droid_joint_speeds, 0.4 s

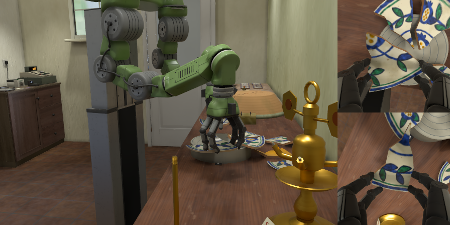R joints 9 -24 82 54 59 -146 -3, 466 -256 108, 0 1 -100, 60 80 1, 79, tips 19 -49 146, 18 45 147, -18 40 146, -18 -34 146. L joints -36 -38 77 79 74 -165 -136, 341 19 110, 1 3 -100, 41 -91 -2, 103, tips 18 61 147, 18 -58 147, -18 -59 147, -18 55 146. Torso joints 745. Base. Camera 750 -1138 392, -46 87 -19, 89 46 -3

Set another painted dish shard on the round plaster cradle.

[0.06, -0.02, 0.00, 0.03, 0.01, -0.01, -0.09, 0.49, 0.000, 0.000, 0.000, 0.000, 0.000, 0.000, 0.000, 0.000, 0.000, 0.000, 0.000, 0.000, -0.63, 0.15, -0.12, -0.04, -0.02, 0.02, -0.19, 0.30, 0.000, 0.000, 0.000, 0.000, 0.000, 0.000, 0.000, 0.000, 0.000, 0.000, 0.000, 0.000, 0.000, 0.000, 0.000, 0.000]
